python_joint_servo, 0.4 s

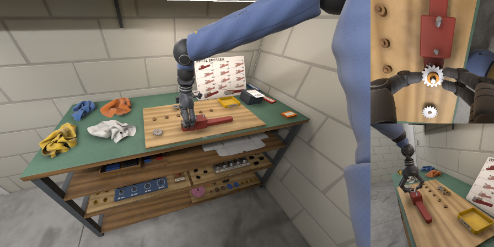R joints 126 23 -126 106 -61 26 -20, 753 -89 60, 1 0 -100, -99 -16 -1, 41, tips 0 -32 159, 15 31 161, -15 32 160. Torso joints 521. Camera 143 -14 511, 79 -9 -60, -12 -99 0
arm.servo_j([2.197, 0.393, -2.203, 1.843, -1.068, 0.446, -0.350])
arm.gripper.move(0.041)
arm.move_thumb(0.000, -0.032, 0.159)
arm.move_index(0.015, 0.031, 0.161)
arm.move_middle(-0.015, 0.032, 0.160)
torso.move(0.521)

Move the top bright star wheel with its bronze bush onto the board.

arm.servo_j([2.237, 0.389, -2.202, 1.839, -1.078, 0.487, -0.354])
arm.gripper.move(0.026)
arm.move_thumb(0.000, -0.025, 0.156)
arm.move_index(0.015, 0.025, 0.158)
arm.move_middle(-0.015, 0.026, 0.158)
